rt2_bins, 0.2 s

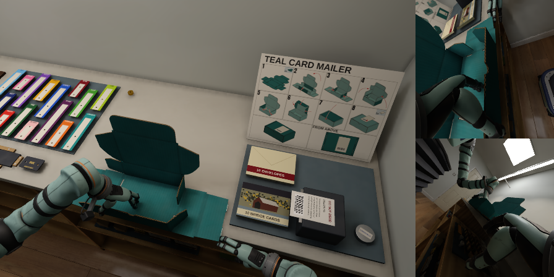R 407 -284 799, 18 63 -75, 21 73 66, 66, tips 13 0 105, 18 79 105, 4 79 105. L 416 56 871, -21 27 -94, -63 70 35, 81, tips 13 6 102, 18 -88 104, 4 -90 105. Base. Camera 181 -302 1617, 59 19 -79, 27 -96 -2

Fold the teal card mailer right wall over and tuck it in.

0 128 136 143 129 128 132 45 128 128 128 128 128 128 128 128 128 128 128 128 128 128 128 0 129 127 128 128 128 128 128 128 128 128 128 128
